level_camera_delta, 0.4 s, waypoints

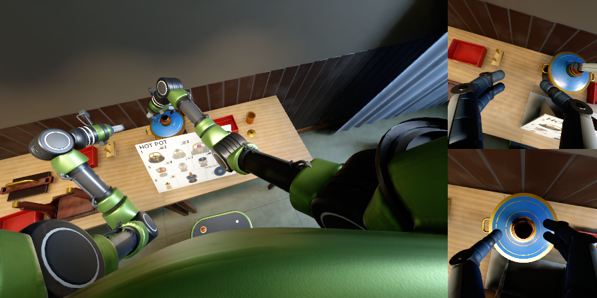R -304 685 531, -18 92 33, 85 -2 52, 68, tips 0 -43 146, 12 42 147, -12 42 147. L -452 585 357, -27 82 51, 88 -1 47, 58, tips 0 38 146, 12 -37 147, -12 -37 147. Base. Camera 907, 0 90 44, 100 0 0

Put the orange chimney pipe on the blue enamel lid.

R634486546506511503499t500500500i500500500m500500500 L500500500500500500499t500500500m500500500 B500500500
